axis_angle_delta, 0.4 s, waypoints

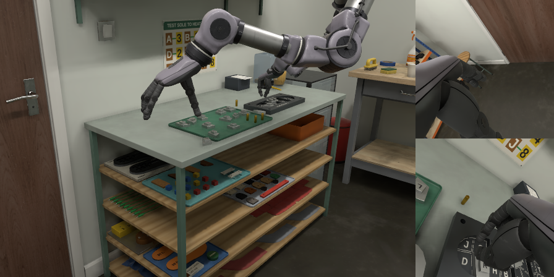R 175 -544 936, 2 -7 -100, 50 -86 7, 0, tips 15 37 123, 21 56 124, 5 44 69, -11 41 61, -27 38 56. L 592 424 1133, 0 0 -100, -100 0 0, 96, tips 15 12 123, 26 -105 124, 5 -106 125, -16 -106 122, -40 -102 103. Base. Camera 556 1290 1389, -5 -94 -35, -100 5 1

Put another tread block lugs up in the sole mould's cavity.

right position: -0.9 -0.3 -2.4; rotation: 0.24 -0.33 0.91 0.3; thumb: 0.0 0.5 0.1; index: -0.1 -0.5 0.1; middle: 0.0 0.0 0.5; ring: 0.0 -0.1 0.5; little: 0.0 -0.1 0.4
left position: 0.0 0.0 0.0; rotation: 0.95 -0.32 -0.04 0.1
base: 0.0 0.0 0.0
